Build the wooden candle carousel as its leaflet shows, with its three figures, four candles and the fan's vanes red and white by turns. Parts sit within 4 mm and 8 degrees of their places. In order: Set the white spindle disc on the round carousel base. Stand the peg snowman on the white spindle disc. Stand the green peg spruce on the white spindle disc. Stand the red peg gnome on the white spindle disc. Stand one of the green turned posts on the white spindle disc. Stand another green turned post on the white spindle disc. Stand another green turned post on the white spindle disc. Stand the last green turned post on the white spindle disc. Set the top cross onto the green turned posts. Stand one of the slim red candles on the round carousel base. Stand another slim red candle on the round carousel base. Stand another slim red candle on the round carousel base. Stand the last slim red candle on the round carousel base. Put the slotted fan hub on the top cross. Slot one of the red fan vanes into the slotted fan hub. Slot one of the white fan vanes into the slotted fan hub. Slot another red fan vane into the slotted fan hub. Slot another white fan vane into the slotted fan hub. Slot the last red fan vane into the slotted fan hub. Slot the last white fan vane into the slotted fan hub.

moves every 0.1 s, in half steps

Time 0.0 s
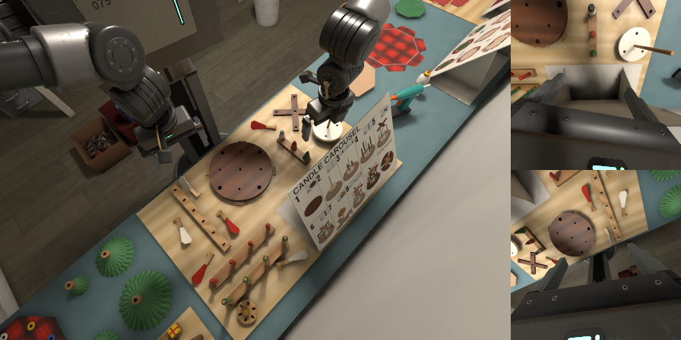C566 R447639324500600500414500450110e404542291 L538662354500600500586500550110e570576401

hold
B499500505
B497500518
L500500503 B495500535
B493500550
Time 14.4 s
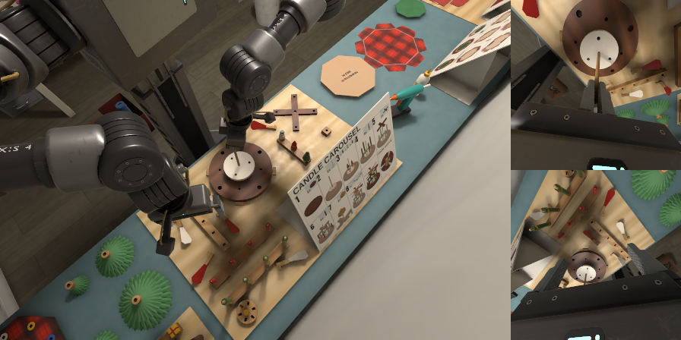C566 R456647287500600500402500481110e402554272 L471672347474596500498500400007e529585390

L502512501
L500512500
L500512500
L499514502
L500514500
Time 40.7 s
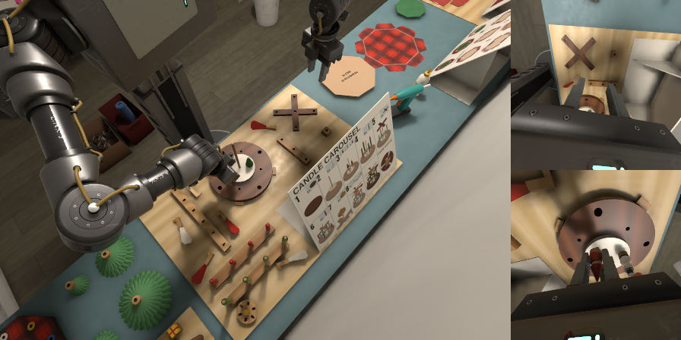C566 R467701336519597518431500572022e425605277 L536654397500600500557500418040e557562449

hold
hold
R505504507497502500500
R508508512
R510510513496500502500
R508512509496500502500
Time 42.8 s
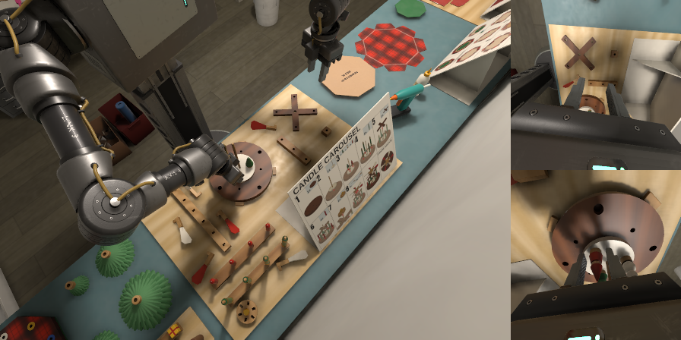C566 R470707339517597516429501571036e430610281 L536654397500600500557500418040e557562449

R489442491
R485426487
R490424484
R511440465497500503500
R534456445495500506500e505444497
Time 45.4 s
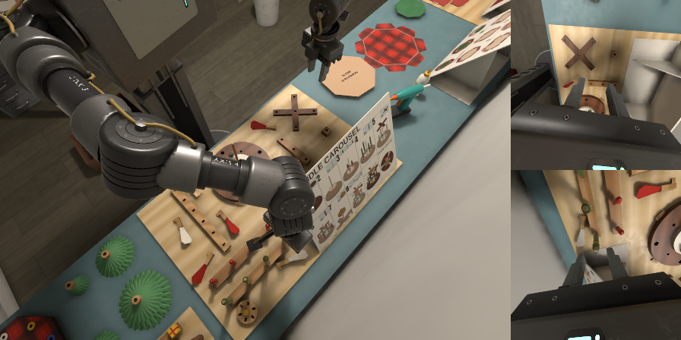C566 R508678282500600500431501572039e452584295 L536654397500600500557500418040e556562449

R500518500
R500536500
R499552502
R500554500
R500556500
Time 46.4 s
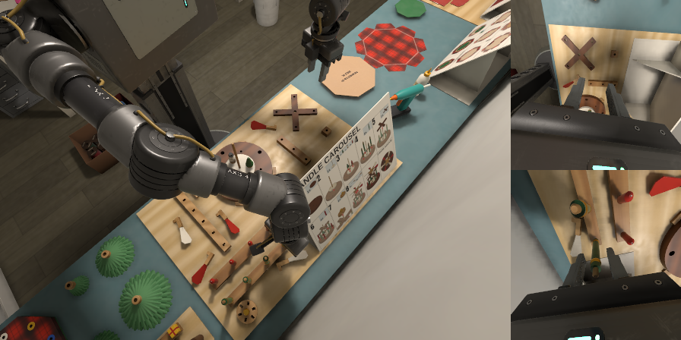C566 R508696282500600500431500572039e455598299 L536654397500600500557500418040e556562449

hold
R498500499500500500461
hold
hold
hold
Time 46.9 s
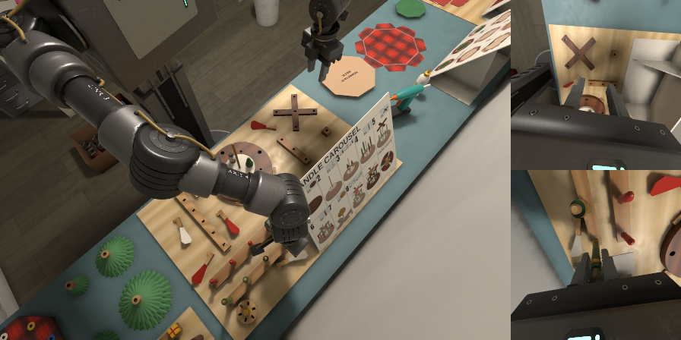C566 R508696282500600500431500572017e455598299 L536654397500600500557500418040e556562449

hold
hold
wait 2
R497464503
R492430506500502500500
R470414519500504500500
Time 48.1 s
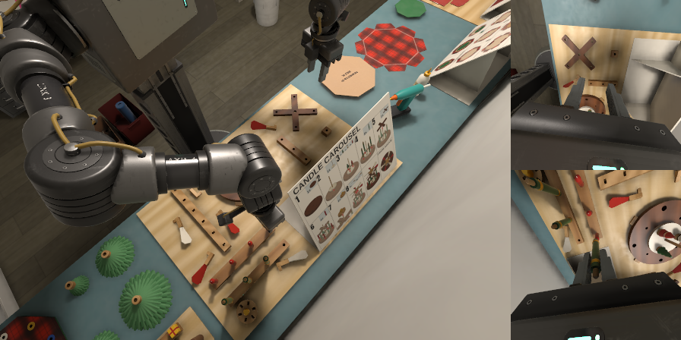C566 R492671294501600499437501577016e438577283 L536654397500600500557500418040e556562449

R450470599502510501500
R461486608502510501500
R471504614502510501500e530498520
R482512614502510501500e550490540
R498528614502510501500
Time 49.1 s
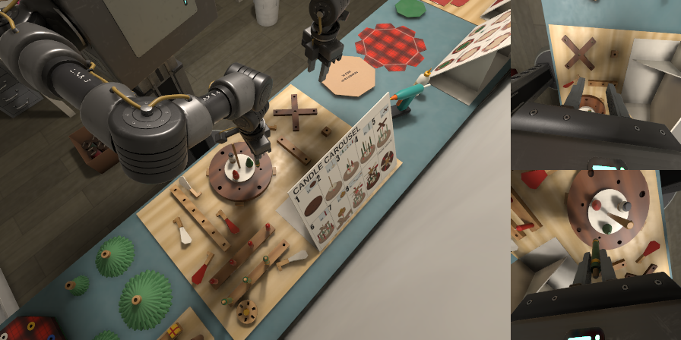C566 R489679344500600500451500587016e458584301 L536654397500600500557500418040e557561449

R509540518500502500500
R502528504
R500516500
R500510500
hold
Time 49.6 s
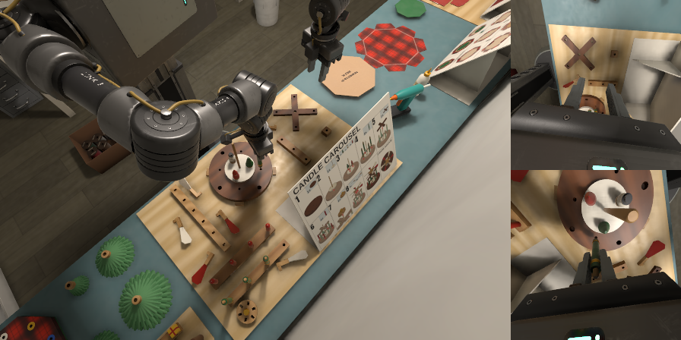C566 R490687347500600500452500588016e460589304 L536654397500600500557500418040e557561449

hold
hold
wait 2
R500508500
R499516502
R499518502
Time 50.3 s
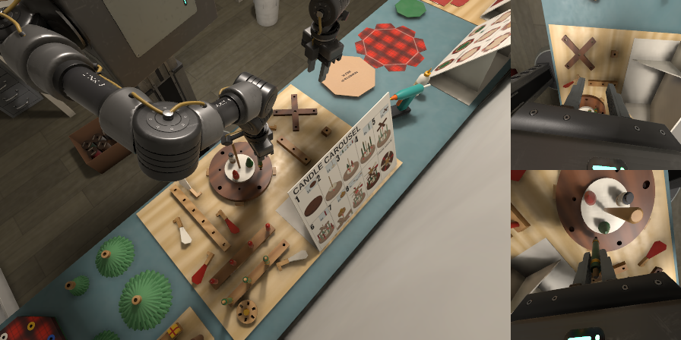C566 R491689347500600500452500588016e460591304 L536654397500600500557500418040e557561449

R500514500
R500512500
R498512499
R498514499
R500514500
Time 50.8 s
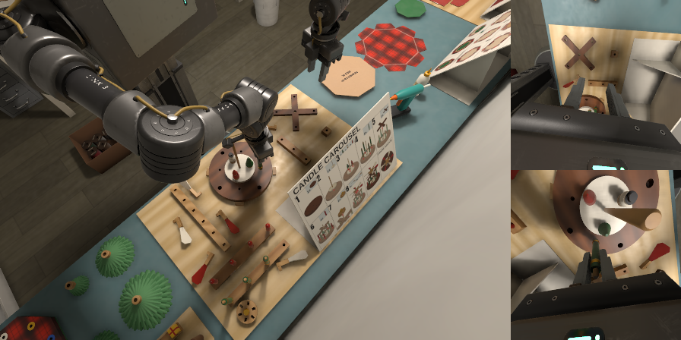C566 R490692347500600500452500588016e460593304 L536654397500600500557500418040e557561449

R500514500
R500512500
R499508502
hold
hold
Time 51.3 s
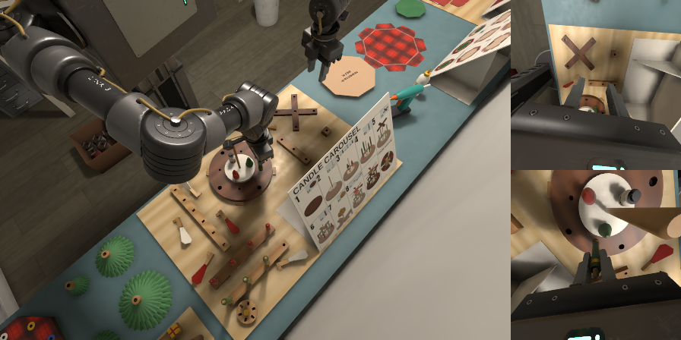C566 R490695347500600500452500588016e460595305 L536654397500600500557500418040e557561449

hold
R500502500500500500513
hold
hold
hold
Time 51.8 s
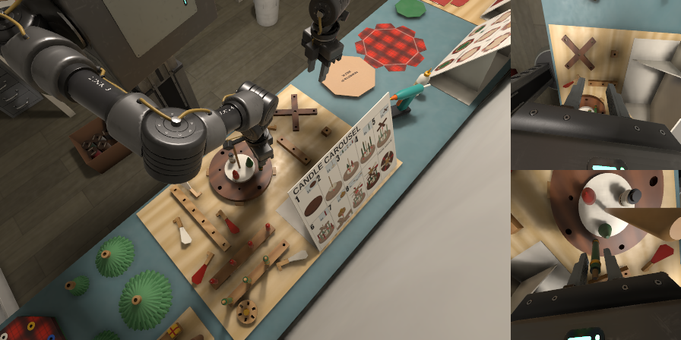C566 R490696347500600500452500588029e460595305 L536654397500600500557500418040e557561449

R500480500
R498448499
R500422497
R498416493e495430488
R496426471500496500500
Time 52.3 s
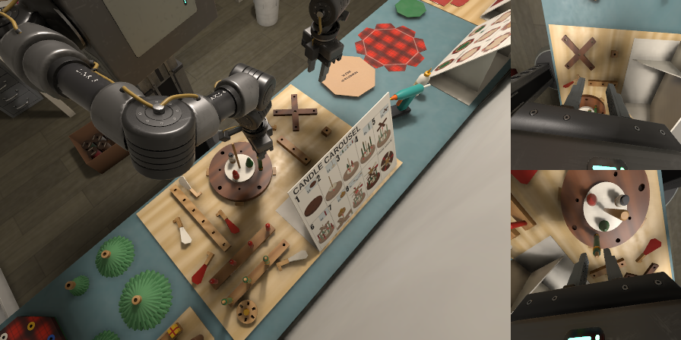C566 R490680346501600500451501587029e459585303 L536654397500600500557500418040e557561449

R493450431500488500500
R489470399502482501503
R486482386502482501500
R488486385500482500504
R489490386499482502500
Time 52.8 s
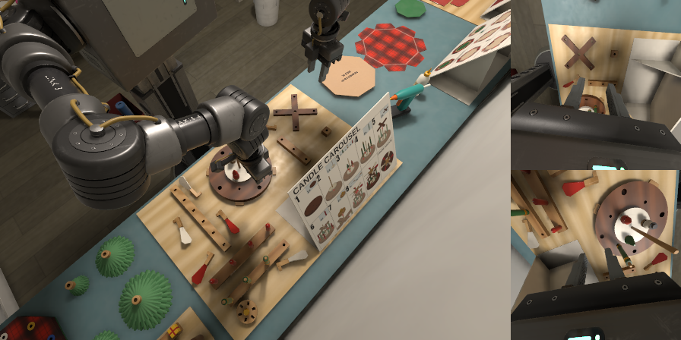C566 R488674321501600500439500579033e446576289 L536654396500600500557500418040e557561449

R489492386499480502500 L500500503
R489496386500480500500
R488500385500482500503
R489500383498482499500
R489500383498482499500
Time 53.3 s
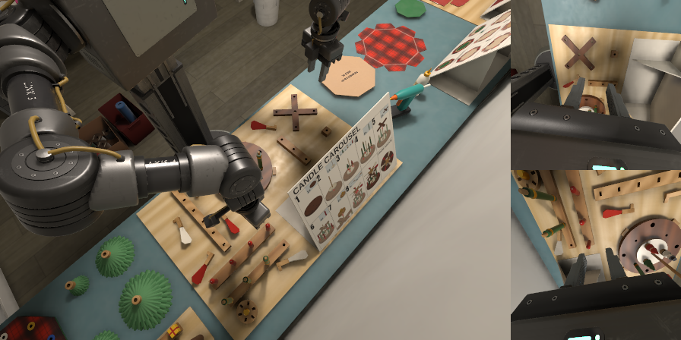C566 R485673291500600500427500568036e433574280 L536654397500600500557500418040e557561449

R488498387500482500500
R489500389500482500503e484494491
R489500386497480500500e490506494
R489504389497482500500e494520495
R489510399500484500500
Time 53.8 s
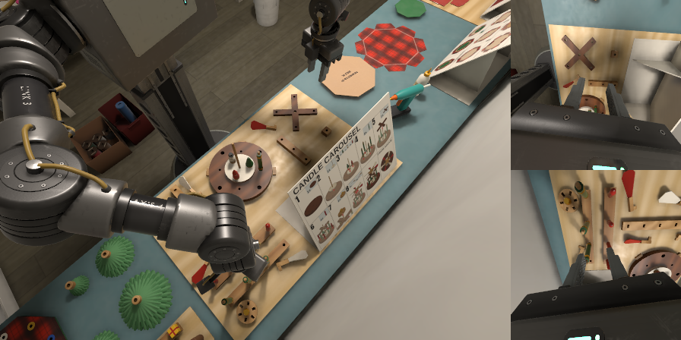C566 R482674263500600500417500556039e429575277 L536654397500600500557500418040e557561449

R491516424500488500500
R497522461
R499522492
R499514502
R502506501
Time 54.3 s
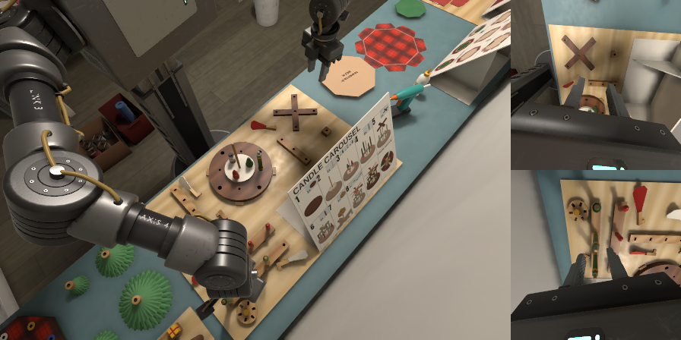C566 R481678256500600500415500552039e430580278 L536654397500600500557500418040e557561449

hold
R500502500500498500500
hold
hold
hold
R500516500
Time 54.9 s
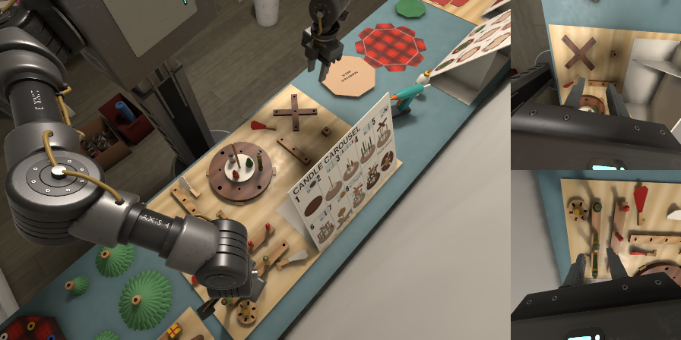C566 R481678256500600500414500551039e430580278 L536654397500600500557500418040e557561449

R498536499
R497552500
R498554499
R500552500
R502546501
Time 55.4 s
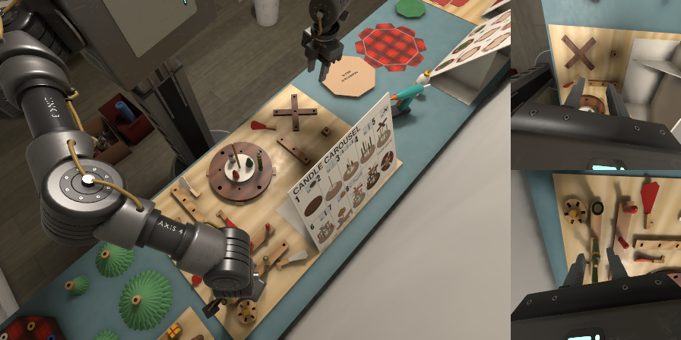C566 R481691255500600500414500551039e433588279 L536654397500600500557500418040e557561449

R502536501
R499528502
R498514499
hold
hold
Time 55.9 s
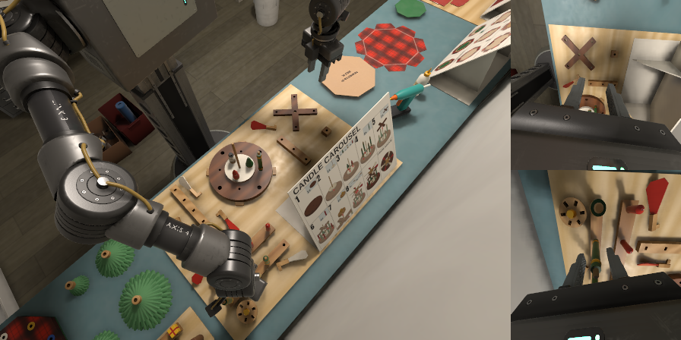C566 R481696255500600500414500551039e434593280 L536654397500600500557500418040e557561449

R500498500498500499461
hold
hold
hold
hold
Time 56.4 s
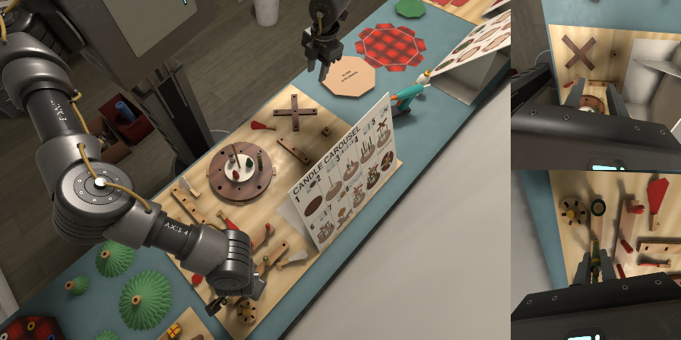C566 R481696255500600500414501551016e433593280 L536654397500600500557500418040e557561449

hold
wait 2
R500468503
R498436509
R495420530
R491426558
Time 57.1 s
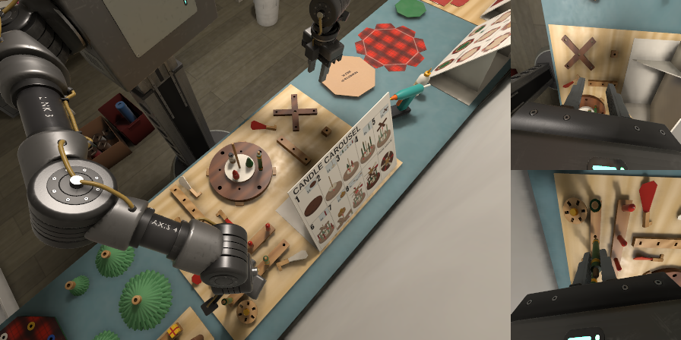C566 R481686258501600499414501551016e430585277 L536654397500600500557500418040e557561449

R489432578502500501500
R489440587
R488454597
R486468603
R485482608
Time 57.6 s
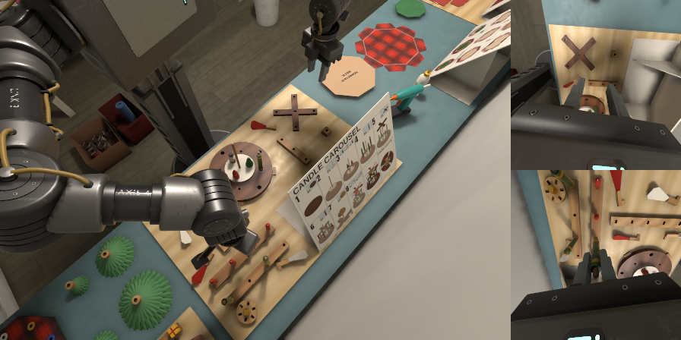C566 R478672280501600499414501551016e424574275 L536654397500600500557500418040e557561449

R486492606
R485498611
R486506609
R486514609e542508522
R486522606
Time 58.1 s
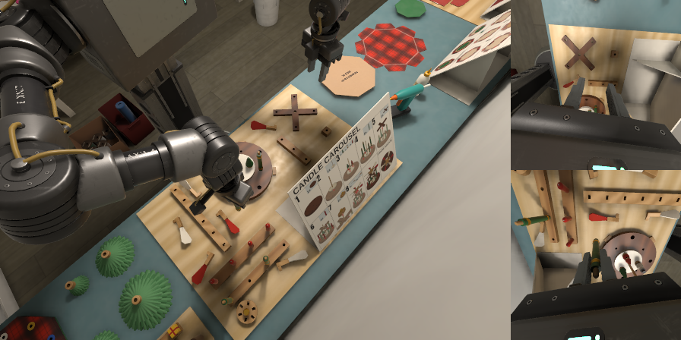C566 R474672307500600500414501551016e430574278 L536654397500600500557500418040e557561449

R486534603
R488544595
R492548572
R495546546
R496538523
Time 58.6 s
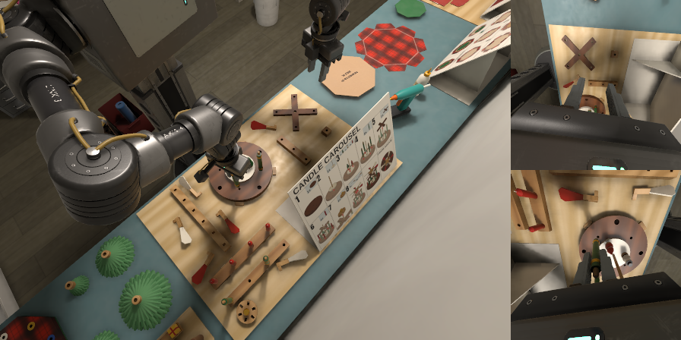C566 R472682327500600500414500551016e442583285 L536654397500600500557500418040e557561449

R496530507
R498518499
R498510499
hold
R500500500
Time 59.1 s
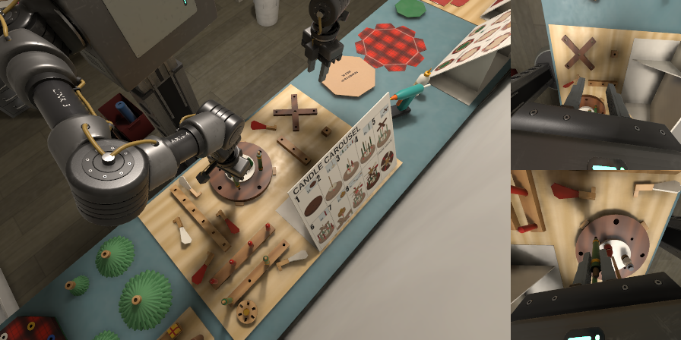C566 R471687329500600500414500552016e442587286 L536654397500600500557500418040e557561449

hold
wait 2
R500508500
R500516500
R500518500
R500514500
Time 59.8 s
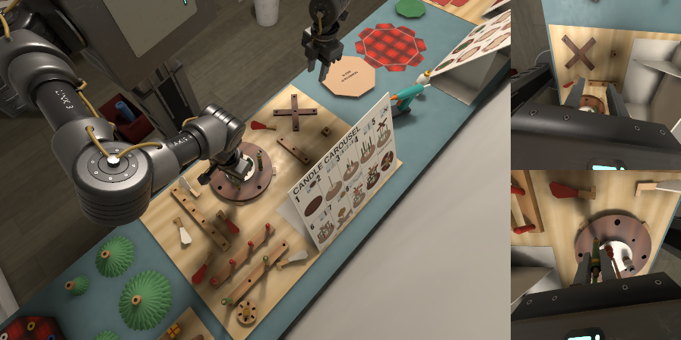C566 R472690329500600500414500551016e442589286 L536654397500600500557500418040e557561449

R500512500
R499512502
R499512502
R500514500
R500514500
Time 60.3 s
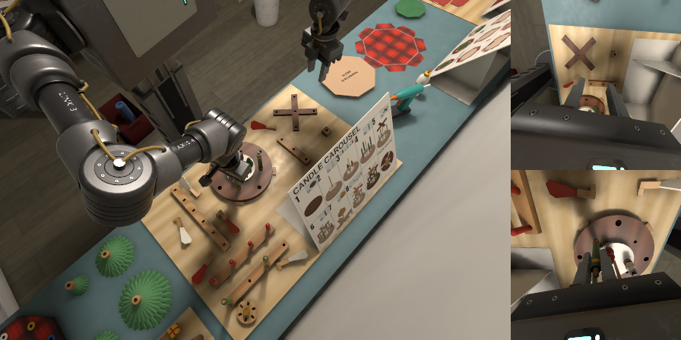C566 R471694329500600500414500551016e442592286 L536654397500600500557500418040e557561449

R500514500
hold
hold
hold
R500502500500500500513
hold
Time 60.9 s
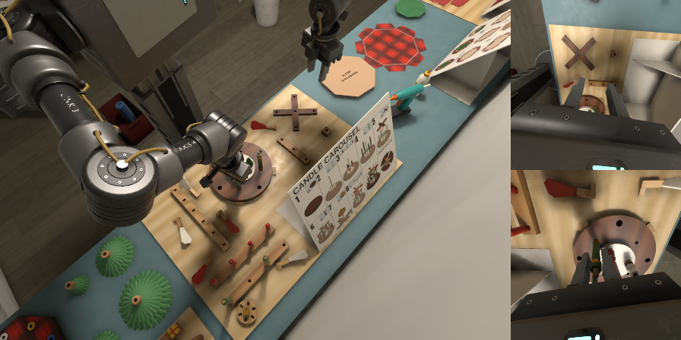C566 R472695329500600500414500551028e442593286 L536654397500600500557500418040e557561449

hold
hold
R499482502
R499450502
R501424498e498436493
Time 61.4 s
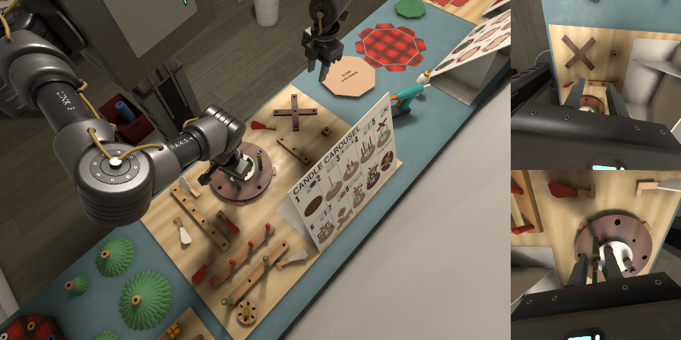C566 R471691329500600500414500551029e442590286 L536654397500600500557500418040e557561449

R503418497e497428497
R509432477500500500503
R521458442
R532480412500500500504
R537490398
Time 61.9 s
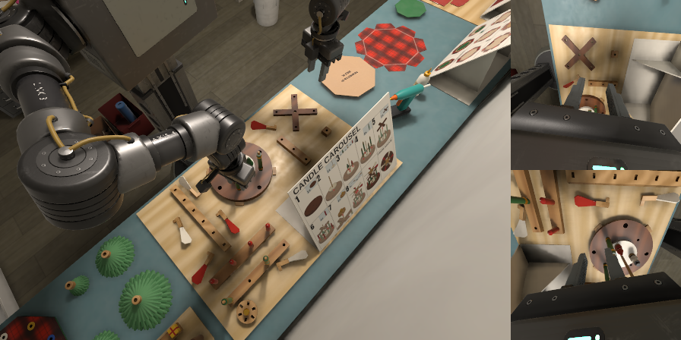C566 R475677319500600500414501551033e437577282 L536654397500600500557500418040e557561449

R541492396
R540492397
R540492397500500500503
R538494399
R540494397
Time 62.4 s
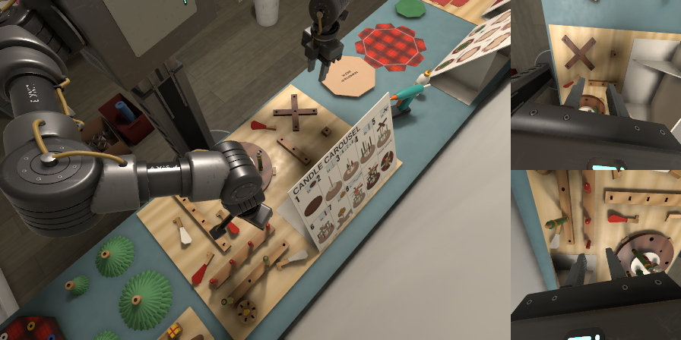C566 R487675290500600501414500551036e433576280 L536654397500600500557500418040e557561449

R540494397
R537496400497502500504
R534502413
R523510438
R513520469
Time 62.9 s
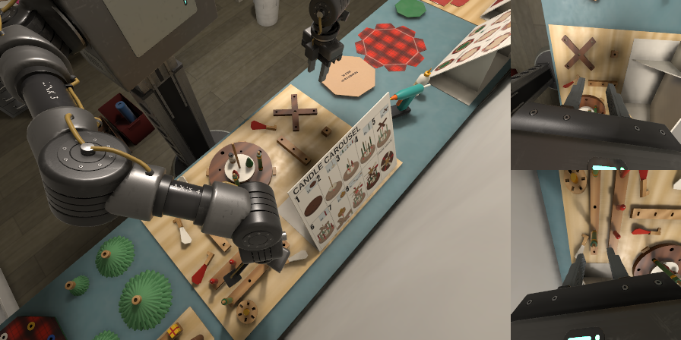C566 R495675269500600500415500552040e440579284 L536654397500600500557500418040e557561449

R505522491
R500516500
R497508500500500500500
R499502502
hold
hold
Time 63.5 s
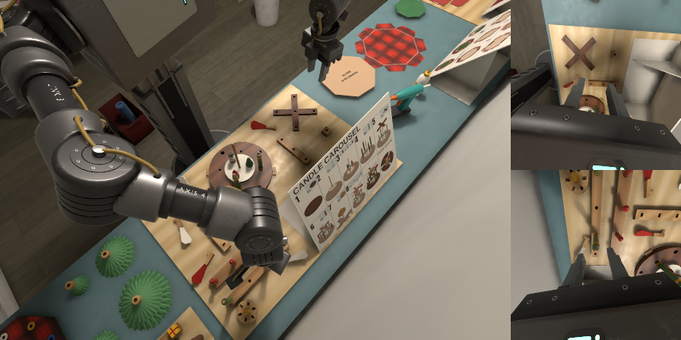C566 R495678269500600500414500552040e441582285 L536654397500600500557500418040e557561449

hold
hold
R500518500
R500536500
R500552500
R500554500
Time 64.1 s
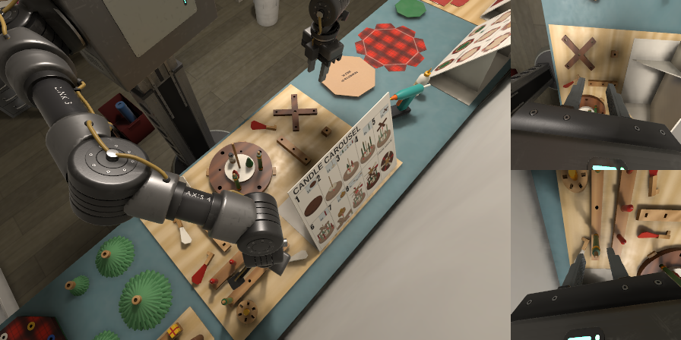C566 R495686268500600500415500552040e442586286 L536654397500600500557500418040e557561449

R500554500
R500548500
R499538502
R500526500
R500512500
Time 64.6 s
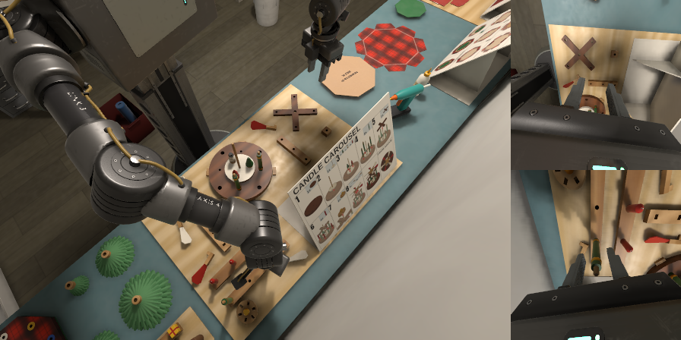C566 R495696268500600500414500552040e444594288 L536654397500600500557500418040e557561449

hold
hold
R500500500500500500460
hold
hold
hold
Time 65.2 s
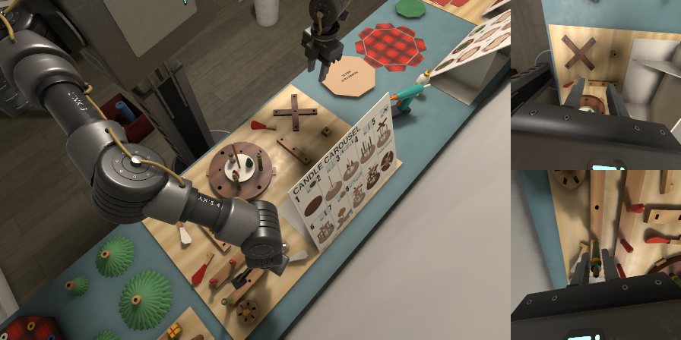C566 R495696269500600500414500552022e444595288 L536654397500600500557500418040e557561449

hold
hold
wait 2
R500466503
R502434507
R509418529
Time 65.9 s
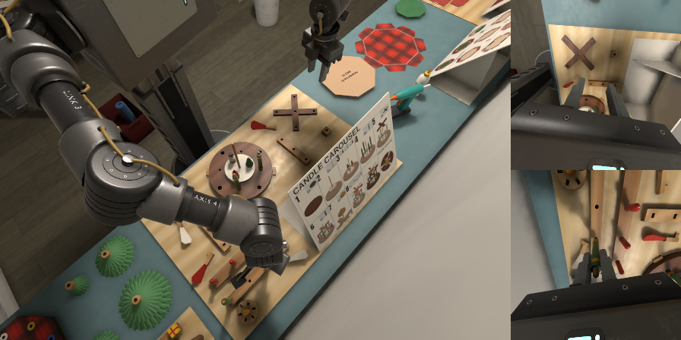C566 R495690269500600500414500552016e443590286 L536654397500600500557500418040e557561449

R516424555500500500500
R523424575
R524424580
R520430585
R513436590
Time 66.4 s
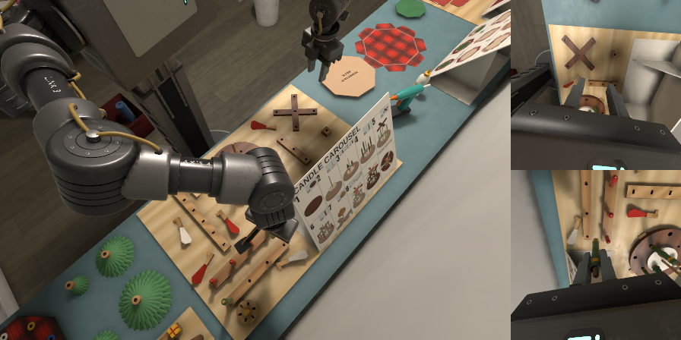C566 R500671287500600499414501552016e444576287 L536654397500600500557500418040e557561449

R501448595
R488458600e504462511
R476474603e504474508
R466486605
R459494604
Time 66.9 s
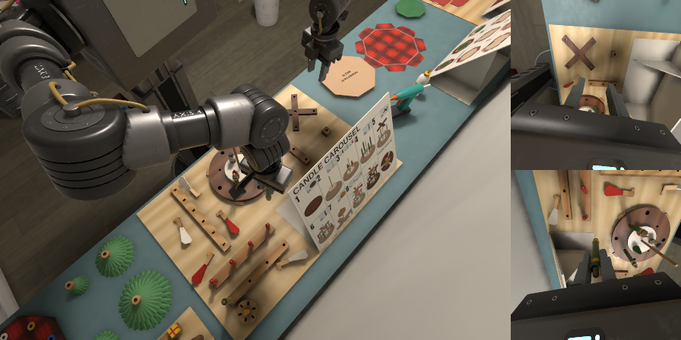C566 R497661312501600499414501552016e445568290 L536654397500600500557500418040e557561449

R453500602
R453500602
R453500602e527480530
R453500602e533474538
R453500602e538482545
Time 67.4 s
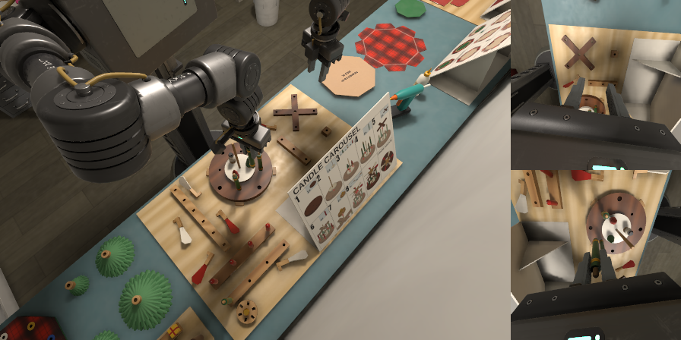C566 R485661338500600499415501552016e450565296 L536654397500600500557500418040e557561449

R455502603
R454506600
R455524596
R460544584
R473574556
